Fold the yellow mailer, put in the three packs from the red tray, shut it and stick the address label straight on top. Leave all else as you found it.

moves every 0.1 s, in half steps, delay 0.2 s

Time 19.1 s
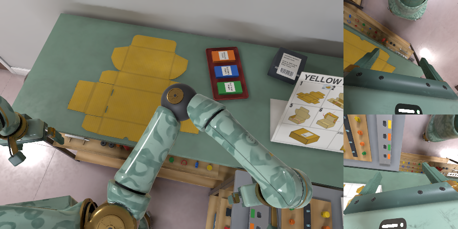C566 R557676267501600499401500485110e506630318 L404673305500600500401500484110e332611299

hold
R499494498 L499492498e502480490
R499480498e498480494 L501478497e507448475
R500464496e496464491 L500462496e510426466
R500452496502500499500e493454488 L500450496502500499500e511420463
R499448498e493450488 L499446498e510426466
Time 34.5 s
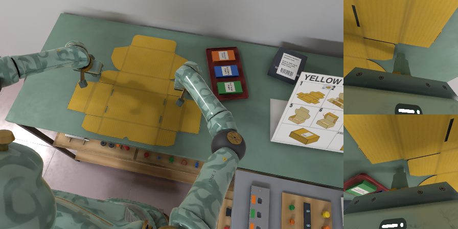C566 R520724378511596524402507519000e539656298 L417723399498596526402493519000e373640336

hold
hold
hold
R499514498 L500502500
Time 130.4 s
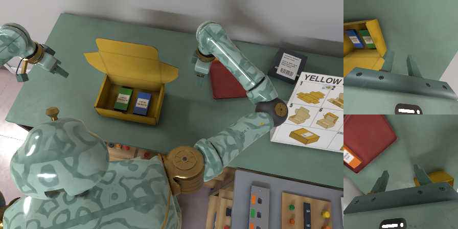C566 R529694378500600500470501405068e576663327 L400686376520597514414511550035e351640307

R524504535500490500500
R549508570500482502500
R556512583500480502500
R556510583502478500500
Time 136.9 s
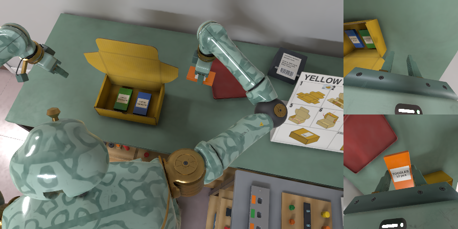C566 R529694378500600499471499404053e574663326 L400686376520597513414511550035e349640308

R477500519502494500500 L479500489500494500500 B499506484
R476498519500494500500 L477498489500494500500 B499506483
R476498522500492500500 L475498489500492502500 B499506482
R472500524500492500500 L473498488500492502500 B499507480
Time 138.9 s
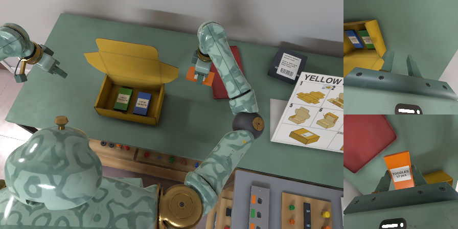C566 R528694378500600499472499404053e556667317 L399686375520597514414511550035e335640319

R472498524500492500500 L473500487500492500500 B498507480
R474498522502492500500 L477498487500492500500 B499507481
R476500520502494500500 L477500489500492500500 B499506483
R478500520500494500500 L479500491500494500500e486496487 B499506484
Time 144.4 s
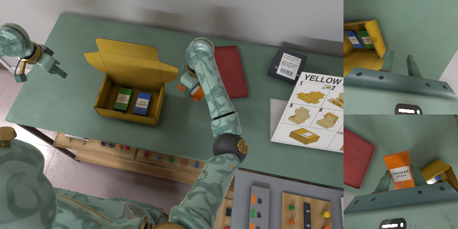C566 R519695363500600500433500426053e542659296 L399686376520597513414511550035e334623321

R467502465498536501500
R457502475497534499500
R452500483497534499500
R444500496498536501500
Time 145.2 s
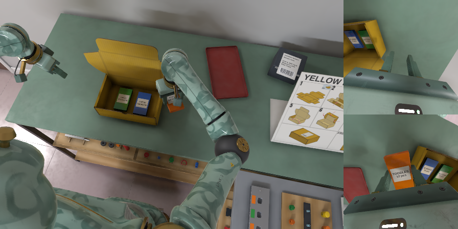C566 R498697356500600499405500470053e539657298 L399686375520597513414511550035e334622321

R431500520500534500500
R430500518500534500500
R428498519500534500500
R430500518500534500500e440496521
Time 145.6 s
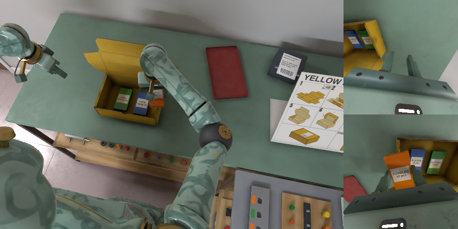C566 R483698360500600499400500496053e528655305 L399686376520597513414511550035e334622321

R438500515502530499500
R461500509502518499500
hold
R499498498501500502500
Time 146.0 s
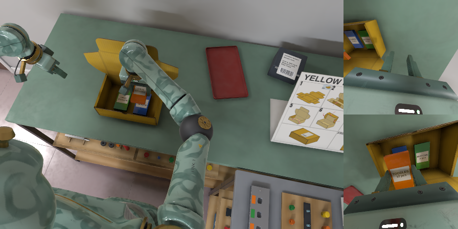C566 R470698364501600499402501518053e516653309 L399686376520597513414511550035e334622321

hold
hold
hold
R506538500500502500500
R510576499
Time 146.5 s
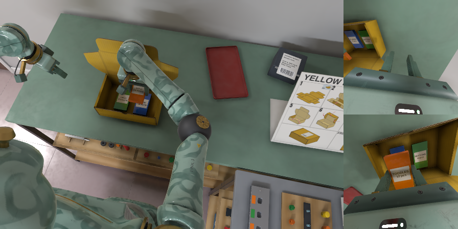C566 R470698364500600500402500518053e517653309 L399686376520597513414511550035e334622321

R506582500
R502570499
R501554497
R501538497
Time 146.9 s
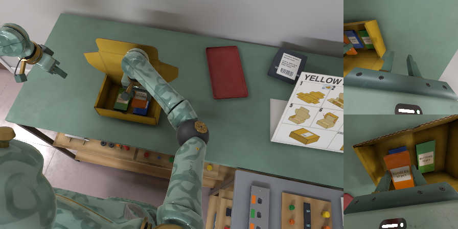C566 R471712364500600499402500518053e515662306 L399686376520597513414511550035e334622321

R499520498
R500506500
hold
hold
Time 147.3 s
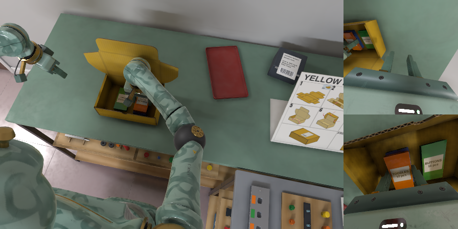C566 R471719364500600500402500518053e514664305 L399686375520597513414511550035e334622321

R499500498500500500514
R499492498 L502496499500502500500
R500454500 L505488502501510502500
R502412499 L510480505503520501500
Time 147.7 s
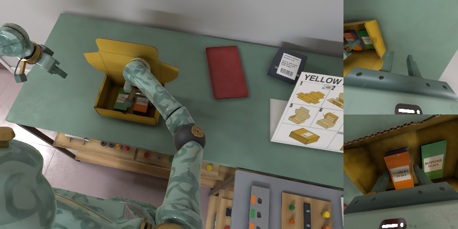C566 R471719364500600500402500518067e514664305 L399686376520597513414511551035e334622321

R508396499501494502500 L513476506503524501500
R518400496503486501500 L513476506503524503500
R532420493507476502500 L513476508503524503500
R544444491510470503500 L513476506501524504500
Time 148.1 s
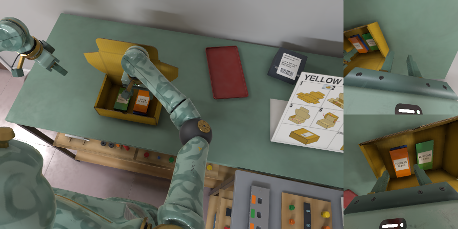C566 R473699364500600502401500513067e520655308 L401681377520597512424508564035e336621323

R547456490511466502500 L513476508501524504500
R547460490511464502500 L513476508503524501500
R547462490511464502500 L513476506503524501500
R545464490511466502500e541506477 L513476506503524503500
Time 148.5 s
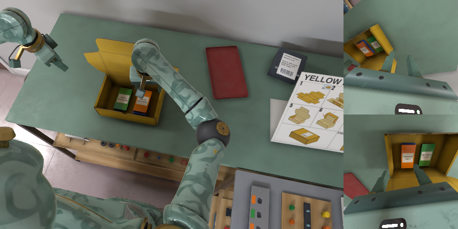C566 R483688362497599509401498488067e532653304 L404676379520598509437506578035e340620325

R545464490511466502500 L513478508503524503500
R545464490511466502500 L513480508501524504500
R542464494510466503500 L513480508501524502500
R537468498509466501500 L513482508503524501500
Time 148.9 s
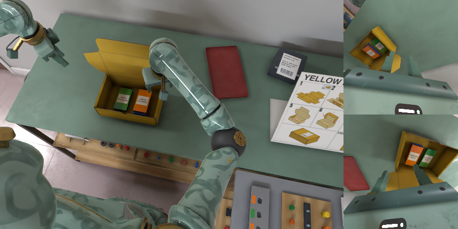C566 R493681360491598516408498462067e541654298 L407672381519598507453503588035e344618327

R531472504506466500500 L514486510503524501500
R525476510504464501500 L517488511503524501500
R519480517504464501500 L517490511503524501500
R514482521504464499500e483498512 L517492511502524499500
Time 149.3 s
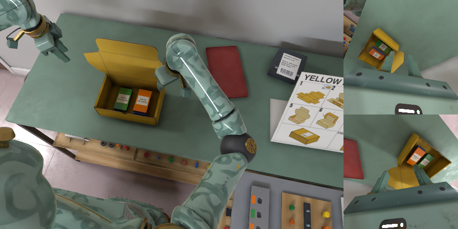C566 R500674361486597518421500438067e545652296 L410668383520598504470502595035e349618330

R510484524502464499500e476496517 L517494511502524499500
R509486525502464499500e476490521 L517498511502524499500
R509486526501466497500e476486521 L519498512504526499500
R509486526501466497500e472484523 L519498512504524499500
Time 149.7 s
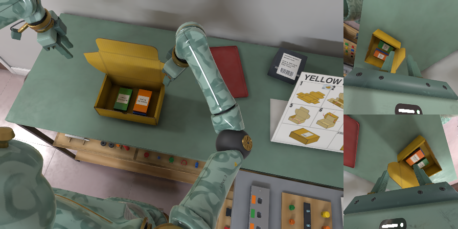C566 R502671366482597514442501419067e540651300 L414667386520598502488501599035e354619332

R509484526502464499500 L519498512502524499500
R509486526501464497500 L519498512502524499500
R509486526503464497500e475466519 L520498514502524499500
R507488525504466499500e477466519 L517500513502522499500
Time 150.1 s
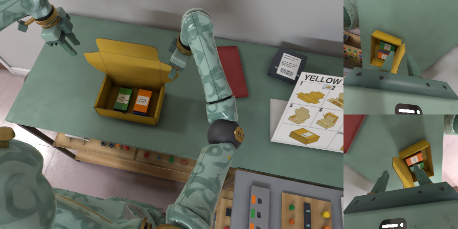C566 R505668372480598508466501406067e534647305 L418667389521598499507499600035e360620334

R505490515502480499500 L511498507502514499500
hold
hold
hold
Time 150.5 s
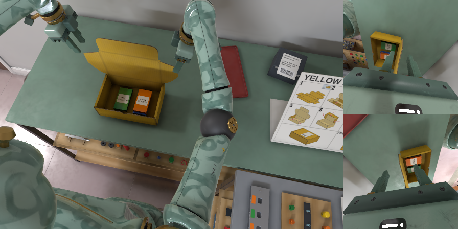C566 R506666376480598505482501402067e530642307 L421667391521598497518499598035e365621336

hold
hold
R496528501500500500468 L506528498
R491556503498500501500 L510556499498500501500
R491560503 L511560502e510524503
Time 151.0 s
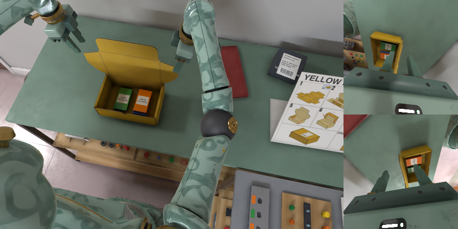C566 R506666376480598506481502402062e530643307 L421667391521598498518498598035e365622336

R492544503 L509544501
R496522499 L506520498500500500500
L501504497
R499498498
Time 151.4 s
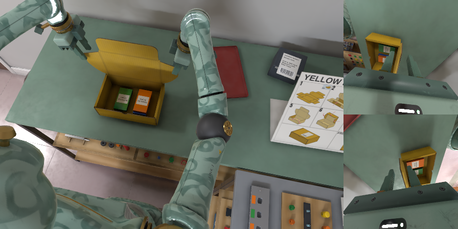C566 R504677377479598504481500402035e529648307 L423679391521598496518500598035e366626336

hold
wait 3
R501498497
hold
hold
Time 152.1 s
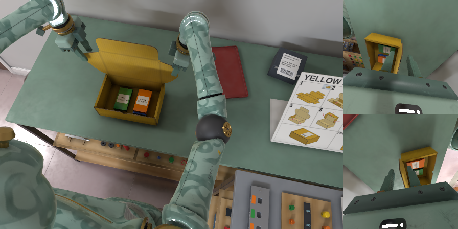C566 R504678376480598504481501402035e529649306 L423679391521598496518500598035e367626336

hold
R499498498499500498465 L499500498500500500465
hold
R499498498500500500500
hold
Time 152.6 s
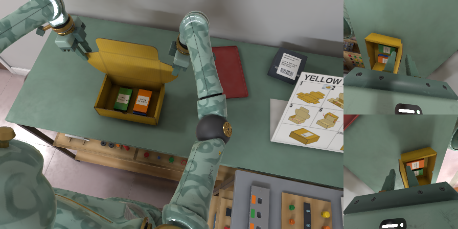C566 R504678376480598504481500402003e529649306 L423679391521598496518500598002e367626336

R499498496498508501500 L501498496500492500500
R498498488498524501500 L498498488500476500500
R495498485500536500500 L498498484500466500500
R494498483498538501500 L500498481500462500500
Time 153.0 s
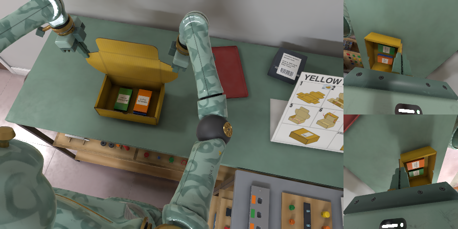C566 R504678376480598505476500403002e529649306 L423679391521598497513500599002e366626336

R494498483498538501500 L500498481500462500500
R492498484498538501500 L502498482500462500500
R490498484498538501500e512508492 L502498482498462501500
R491498486496538501500 L504498482498462501500
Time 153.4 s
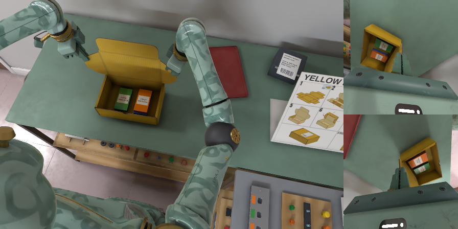C566 R502678372483598512447501415002e536652302 L423679387520598505481499598002e359624334

R489498487496538501500 L505500483500462500500
R489498487498538501500 L505498485500462500500
R489498487498538501500 L507498485500462500500
R488498489497540499500 L507500485500460500500
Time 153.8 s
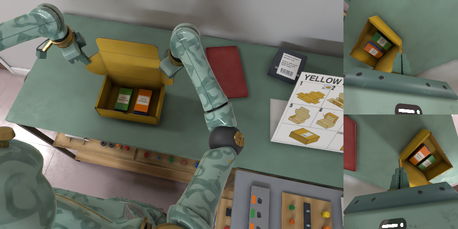C566 R499678369487598516425501434002e538653300 L425679383518598510453500588002e357621333

R486498490497540499500 L508500487500460500500
R487498492496538501500 L508500487500462500500
R487498494496538501500 L511500488500462500500e510476499
R487498494498540501500 L511500490500460500500
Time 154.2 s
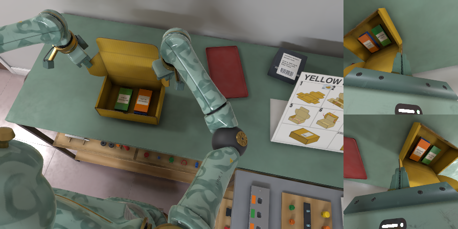C566 R496678367492598520409501458002e539652300 L427679380515598515430500571002e358617333

R487498494498540501500e494492506 L511500490500460500500
R486500496496540501500e491492510 L512500492500460500500
R485500495500538500500e496492506 L511502490504462499500
R485504488506538500500 L507506485511464496500
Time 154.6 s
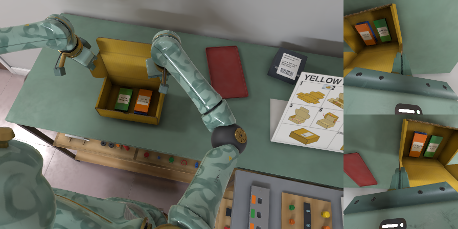C566 R493678366498598521401500487002e538650302 L430679378510598518412500548002e362613333

R486508484515536499500 L506510481517466494500
R488510479518532498500 L505512477521468493500
R490514476521528499500 L502516476525470491500
R492518477525524500500 L500520475527476493500
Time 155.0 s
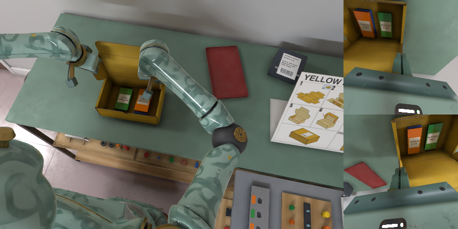C566 R489679364504595531400501509002e539650301 L432680374508595530404499528002e363610333

R494522477529518498500 L495524474529484492500
R499526473532510495500 L491528474533490493500
R501528472533504493500 L488532472533494493500
R502530476534504494500 L489534474533496493500
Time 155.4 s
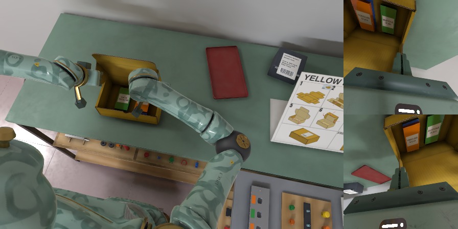C566 R486684358511584554402498522002e543657296 L433685368509583555401501515002e362609332

R503534478536504494500 L490536478533496493500e503556514
R504536480536504494500 L491538480533496493500e501586515
R504536482535504492500 L492540482533496493500e495608510
R505538485535504492500 L493540486533498493500e489620500
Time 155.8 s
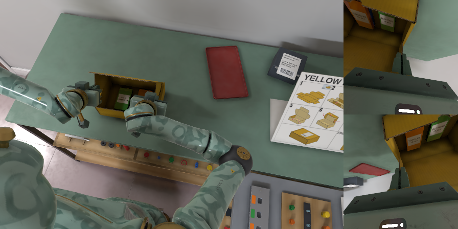C566 R485691353514565574402497521003e546667288 L432692363514565575401503516002e363620335

R506538487536504494500 L492540488533498491500e485622488
R505540490536504494500 L492542490535496490500e486624479
R506530492528504496500 L491532493527496493500e490594478
R507514495 L492516496e491544486
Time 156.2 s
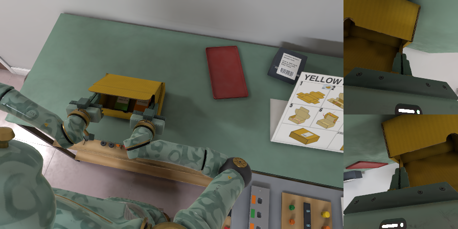C566 R485699350517541590402496520002e546674282 L432700360517541590401504517002e361646334

Le494512494
hold
hold
R500500500500500500500 L500500500500500500500
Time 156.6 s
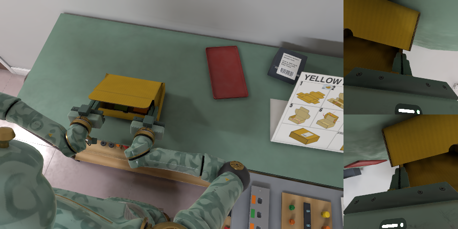C566 R485701349517536592402496520003e546675281 L431702359517536592402504517002e361652332

hold
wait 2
R500498500500500500500 L500498500500500500500
hold
hold
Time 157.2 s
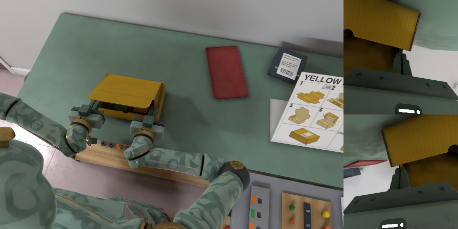C566 R484701349516536592402496519002e546675281 L432702359517536592402503517002e361652332

L499500498
hold
R504500499501502502538 L497500499499500498538
R506500500501504502500 L494502500499498496500
R508502499501504502500 L492504501501496496500e488514491
Le492514494
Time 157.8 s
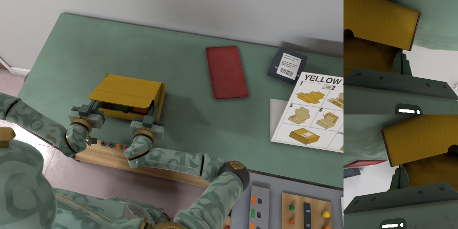C566 R485701349517536592402496520026e546675281 L431702359517536592402503517019e360652332

R499500498 L499498498500500500500
R499498496 Le494508496
R498488484 L495488485e482522485
R499474460 L484476461e467538473
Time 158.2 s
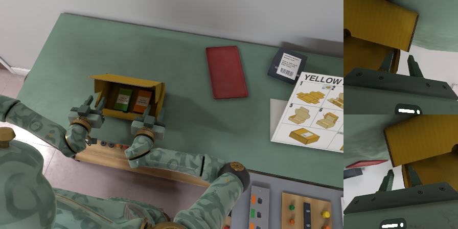C566 R485701349518536591402495521040e546676280 L431702359516536592401505516040e359654331

R509470454492500501500 L473472461492500501500e454526472
R526478472478500503500 L464480483480502505500e447488482
R537482489469496502500 L465490504471508508500
R534476501468488500500 L473494514469514509500
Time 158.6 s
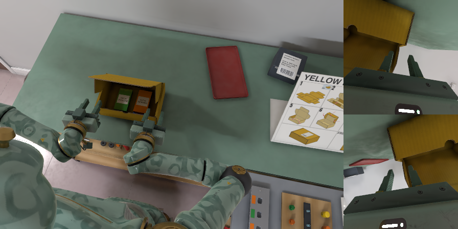C566 R486697343518539591402495521040e548677278 L427698353516539591401505515040e353659327

R529468505470482500500 L480496515474518509500
R525464506471478497500 L482496515476522510500
R522462507473476495500e537428502 L484496516476526510500
R516460509477474493500e529432503 L489498517478528510500
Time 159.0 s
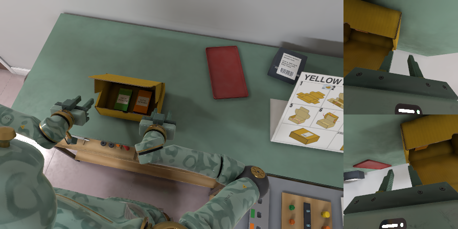C566 R494691342509561579401500511040e559663276 L421697356522560577403501526040e339643324

R511456507478474493500 L493500515482528508500
R503454503482474490500 L496498514484530508500e481458488
R494450500487470486500 L500498513486532509500
R485448501490470484500 L503502509490532508500
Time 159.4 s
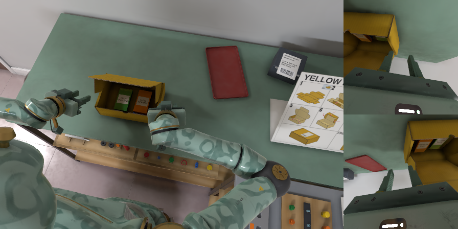C566 R497682344499574568401507491040e564649277 L419697360531572561411500546040e332633321

R480446498492470484500 L505504509492534507500
R478448497494470483500 L505502509492534507500
R477448500494470483500 L509502507494536506500
R477448500495470480500 L511504507496536506500
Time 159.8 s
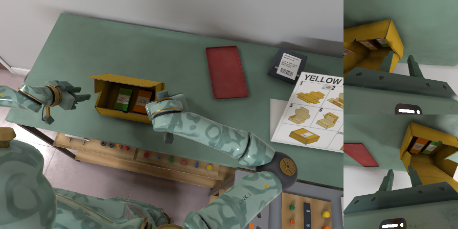C566 R494671343495579561407518468040e563641282 L419697362540579546425499566040e332628320

R472456499497470480500 L508504506498534505500
R465464502498470482500 L510504505498534507500e519476512
R455474505500470481500 L510506505498536507500
R448486508504470482500 L510506505498536505500
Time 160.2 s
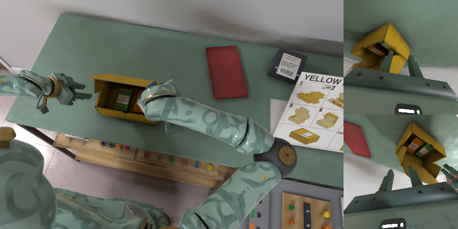C566 R488661343493582557421530447040e558633289 L421698364547582532445499584040e335624322

R439492508506470481500 L510506505498536505500
R438496509506472481500 L510504505499536504500
R436498512506472481500 L510504503499534504500
R436500512508470480500 L511504502499534504500
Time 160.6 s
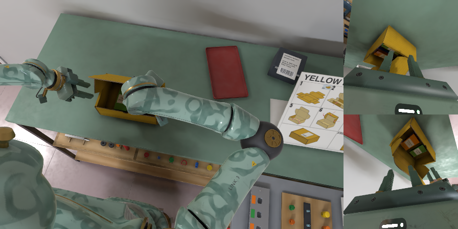C566 R476658345493582557440543432040e548630298 L424700365550585517469499595040e339623325

R436500510509470482500 L511506502498536505500
R436498510509470482500 L510506505498536505500
R438498511509472482500e444506528 L510504505499536504500
R438500509506472481500e443508526 L508504504499536504500
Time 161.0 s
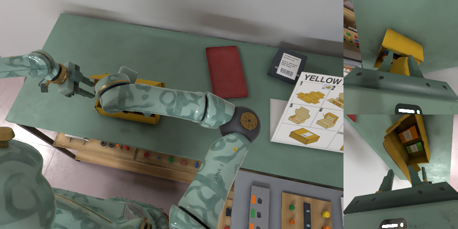C566 R462658348492580560464554424040e536629306 L426701366550587502496500600040e343628328

R451500506505478485500 L505504502499526504500
R477498502 L504502501501512502500
hold
hold
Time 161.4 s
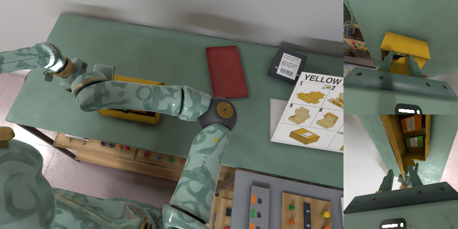C566 R451658350491578562485560421040e527630310 L427702367546588491518501598040e348630330

hold
R500500500
hold
R500500500
hold
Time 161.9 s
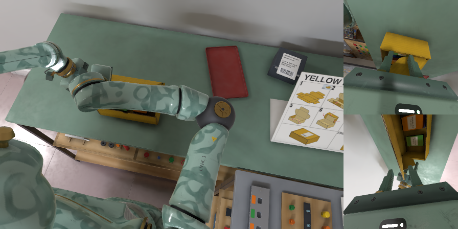C566 R451658350491578562485560422040e527630310 L428702367546588491518500598040e348630330

R500500500
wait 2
R496522520500498500505 L502514499500498500460
R494542542500496500500 L504528501e510508505
R494546544 L504532501
R498536530 L504524501500498500500
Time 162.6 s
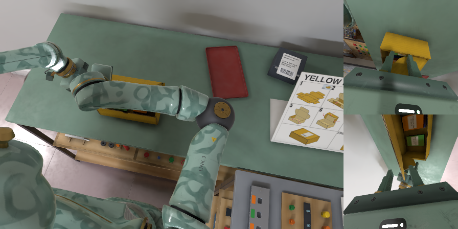C566 R450662353490578561486560421045e526635310 L428705367546588491518500598004e349631331

R498520513 L503514497
hold
hold
hold
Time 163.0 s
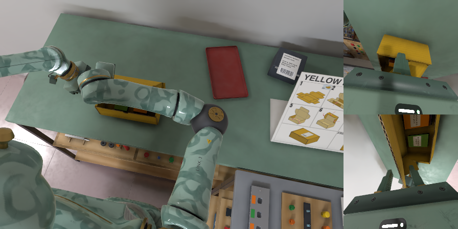C566 R449668359490578561486560421045e525640310 L429707368547588492517500599000e350632331

R500500500500500500460 L499514498
R500500500502500499460 L499516498
R499504498514500497473
R501508496528500495500
